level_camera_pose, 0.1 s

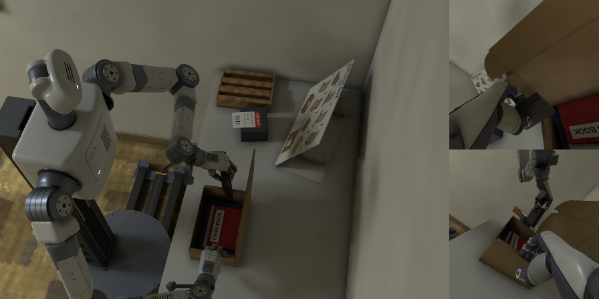R -94 1707 614, 9 90 42, 17 -43 89, 26, tips 15 26 124, 21 67 125, 4 67 125, -12 67 122, -28 69 109. L -42 1602 872, 20 98 -1, -98 20 -9, 16, tips 15 -32 124, 23 -62 125, 6 -62 124, -10 -42 56, -22 -42 51. Camera 1793, -2 85 52, 100 3 0
R476927403509590542517457589026t500500500i500500500m500500500r500500500l500500500 L489901468520598499402520491016t500500500i500500500m500500500r500500500l500500500

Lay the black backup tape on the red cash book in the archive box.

R476929403508591540518459589024m500496500 L488901454525597497403525503001t501481493i499509497m500508496r500499499l501500500
